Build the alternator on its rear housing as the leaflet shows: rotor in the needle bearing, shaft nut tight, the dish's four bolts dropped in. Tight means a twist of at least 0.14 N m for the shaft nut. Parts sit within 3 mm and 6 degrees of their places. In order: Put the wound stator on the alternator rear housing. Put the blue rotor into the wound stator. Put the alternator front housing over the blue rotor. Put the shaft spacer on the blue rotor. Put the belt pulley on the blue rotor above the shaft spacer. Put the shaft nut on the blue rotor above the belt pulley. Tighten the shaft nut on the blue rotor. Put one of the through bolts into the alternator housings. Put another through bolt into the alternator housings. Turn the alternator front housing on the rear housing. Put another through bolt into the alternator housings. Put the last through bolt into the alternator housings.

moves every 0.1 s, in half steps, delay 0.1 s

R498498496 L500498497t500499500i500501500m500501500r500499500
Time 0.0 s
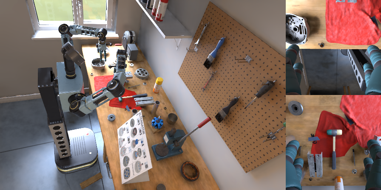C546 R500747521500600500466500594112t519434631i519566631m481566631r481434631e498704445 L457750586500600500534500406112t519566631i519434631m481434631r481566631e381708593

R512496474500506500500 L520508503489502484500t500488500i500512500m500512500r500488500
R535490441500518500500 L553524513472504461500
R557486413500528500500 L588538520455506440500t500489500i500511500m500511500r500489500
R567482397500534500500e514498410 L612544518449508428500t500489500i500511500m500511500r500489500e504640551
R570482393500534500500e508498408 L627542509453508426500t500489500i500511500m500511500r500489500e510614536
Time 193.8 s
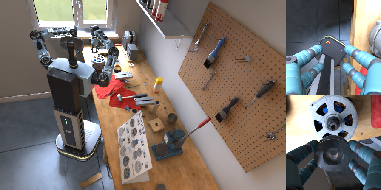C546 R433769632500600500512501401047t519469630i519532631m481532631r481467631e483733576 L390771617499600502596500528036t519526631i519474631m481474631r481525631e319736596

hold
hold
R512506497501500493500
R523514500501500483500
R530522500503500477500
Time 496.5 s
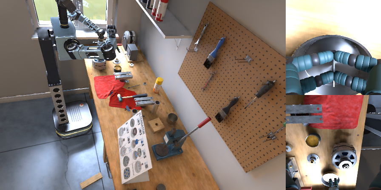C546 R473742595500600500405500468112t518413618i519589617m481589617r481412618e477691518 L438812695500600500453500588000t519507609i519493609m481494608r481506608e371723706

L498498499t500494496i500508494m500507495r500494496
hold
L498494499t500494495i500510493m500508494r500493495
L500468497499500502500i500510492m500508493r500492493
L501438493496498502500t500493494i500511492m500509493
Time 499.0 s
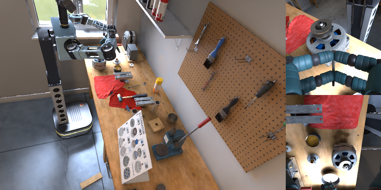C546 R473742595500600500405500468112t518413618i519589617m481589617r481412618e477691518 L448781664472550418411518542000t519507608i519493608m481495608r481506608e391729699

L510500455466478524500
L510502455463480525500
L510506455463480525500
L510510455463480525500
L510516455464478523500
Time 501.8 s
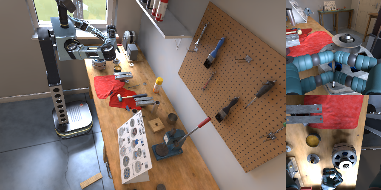C546 R473742595500600500405500468112t518413618i519589617m481589617r481412618e477691518 L452788646489517402401501511000t519507608i519493608m481494608r481506608e391742693

L498502499
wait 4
L498498499
hold
hold
L498498496
L496500495
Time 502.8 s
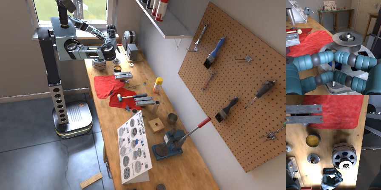C546 R473742595500600500405500468112t518413618i519589617m481589617r481412618e477691518 L453789646489517402401501511000t519507608i519493608m481494608r481506608e392742693

L496500495
L496500495
L496500495
hold
L498500499492500501500t500492494i500511492m500512489r500490491
L499500502484500501500t500491493i500512491m500513487r500488489
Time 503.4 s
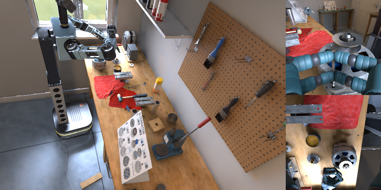C546 R473742595500600500405500468112t518413618i519589617m481589617r481412618e477691518 L452789645489518402401501511000t519507608i519493608m481494608r481506608e391742693

L498500506479500501500t500490492i500514489m500514485r500487488
L498502509478500503500t500490491i500515488m500515484r500486487
L498502509480500503500
L499504507483500502500
L498506506489500501500
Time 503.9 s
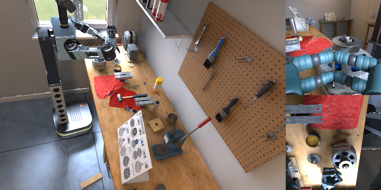C546 R473742595500600500405500468112t518413618i519589617m481589617r481412618e477691518 L453789647489504401401501511000t519507608i519493609m481494608r481506608e394746689

L499508504
hold
hold
hold
hold
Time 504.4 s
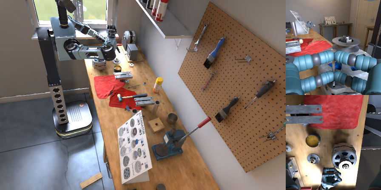C546 R472742595500600500405500468112t518413618i519589617m481589617r481412618e477691518 L453789647489500401401501511000t519507608i519494608m481495608r481506608e397747686

hold
L497496500
L497488500
L497480500
L498474499t500491493i500512490m500514486r500487488
L497472498t500493495i500509494m500511489r500490491
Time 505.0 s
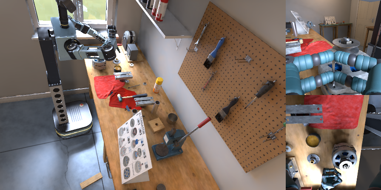C546 R473743595500600500405500468112t518413618i519589617m481589617r481412618e477691518 L453787648489500401401501511000t519507608i519494608m481495608r481506608e395747687

L497472498
L497480498
hold
hold
hold
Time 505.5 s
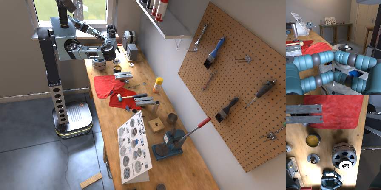C546 R473742595500600500405500468112t518413618i519589617m481589617r481412618e477691518 L453783647489500401401501511000t519507608i519494609m481494608r481506608e393745690

hold
hold
L496506495508500499500
L496512492520500497500
L496516492527500498500
L496518492530500498500
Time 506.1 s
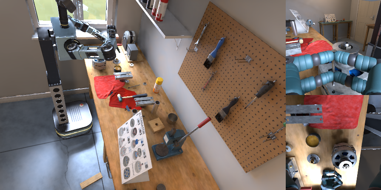C546 R473742595500600500405500468112t518413618i519589617m481589617r481412618e477691518 L453785647489506401401501511000t519507608i519494609m481494608r481506608e393744691

L498516493t500492494i500511492m500512487r500489490
L496514495511500499500i500510492m500512488
Lt500493495i500509494m500511489r500490492
hold
Li500509493r500490491
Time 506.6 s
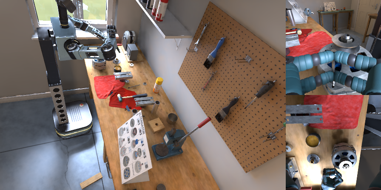C546 R473742595500600500405500468112t518413618i519589617m481589617r481412618e477691518 L452788646489517402401501511000t519507609i519494609m481494608r481506608e391742693

L498500499
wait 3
L498502499
L500504497
hold
L498504499
L498504499
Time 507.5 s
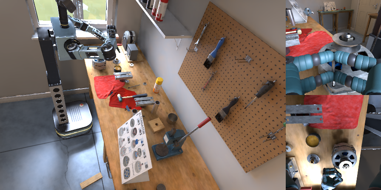C546 R473742595500600500405500468112t518413618i519589617m481589617r481412618e477691518 L453789646489517402401501511000t519507609i519494609m481494608r481506608e392742692

L497504498
L497502498
hold
hold
L497500500
L499498502
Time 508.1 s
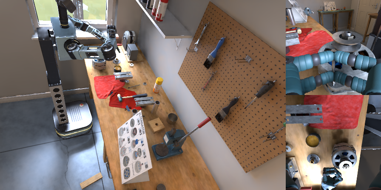C546 R473742595500600500405500468112t518413618i519589617m481589617r481412618e477691518 L453790646489517402401501511000t519507609i519494609m481494608r481506608e392743692

L497498500
L498498499
L497500498
hold
L496500495
hold
L498500493
hold
L497498498493500499500
L499498502486500502500t500493494i500510492m500512488
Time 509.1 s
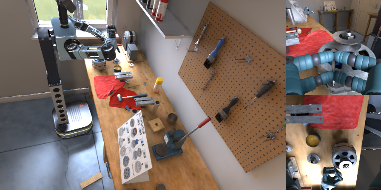C546 R473742595500600500405500468112t518413618i519589617m481589617r481412618e477691518 L453790646489517402401501511000t519507609i519494609m481494607r481506607e392743692

L499498504480500503500t500491493i500512491m500513487r500488490
L499500507478500503500t500490492i500513489m500514485r500487488
L499500507480500503500t500490491i500514488m500515484r500486487
L498502506483500502500t500491492i500513490m500514486r500487489
L498502503489500501500t500493494i500509493m500511489r500490492
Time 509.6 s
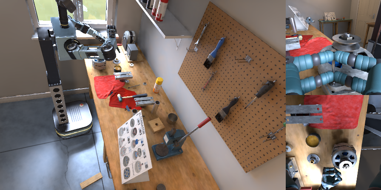C546 R473742595500600500405500468112t518413618i519589617m481589617r481412618e477691518 L453790647489504401401501511000t519507609i519494609m481494607r481506607e395746688

L499504502
L497502500
hold
hold
L498504499
L498508499
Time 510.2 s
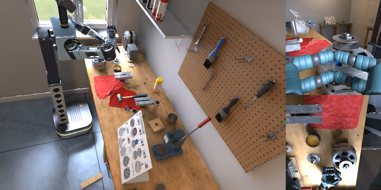C546 R473742595500600500405500468112t518413618i519589617m481589617r481412618e477691518 L453790648489500401401501511000t519507609i519494609m481494607r481506607e397748685

L498512499
L500514497
L500514497
L500512497
L498508499i500510492m500512488r500490491
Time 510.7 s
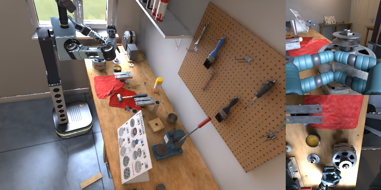C546 R473742595500600500405500468112t518413618i519589617m481589617r481412618e477691518 L453793648489500401401500511000t519507609i519494609m481494607r481506607e399749682

L498506499i500509493m500511489r500490492
L498506499
L498504499
hold
L498502499t500492493i500511492m500512488r500489491
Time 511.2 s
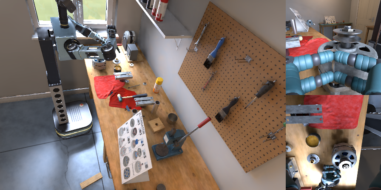C546 R472742595500600500405500468112t518413618i519589617m481589617r481412618e477691518 L453795648489500401401500511000t519507609i519494609m481494607r481506608e401750679

Lt500491492i500513490m500514486r500487489
Lt500490491i500514488m500515484r500486487
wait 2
Lt500495496i500508495m500508493r500492494
Lt500501500i500500501m500499500r500499500
Lt500502500i500498500m500498500r500502500
